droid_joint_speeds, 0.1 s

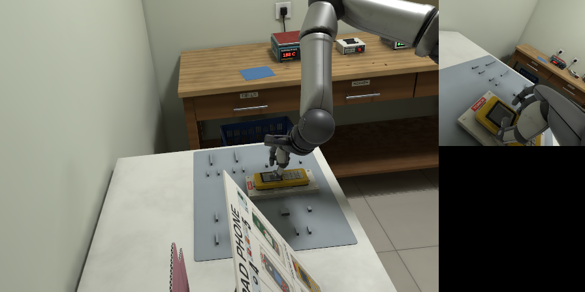R joints 119 48 30 123 62 84 4, 427 -277 870, 35 -5 -94, -17 -99 0, 16, tips 14 20 91, 14 61 91, 6 37 62, -8 34 55. Torso joints 778. Base. Camera 696 491 1418, -16 -85 -50, -97 24 -9

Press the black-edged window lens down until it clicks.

[-0.14, -0.11, 0.07, -0.29, 0.31, -0.09, -0.33, 0.86, 0.011, 0.042, 0.007, 0.010, 0.007, -0.003, 0.000, 0.000, 0.000, 0.000, 0.000, 0.000, 0.000, 0.000, 0.000, 0.00]
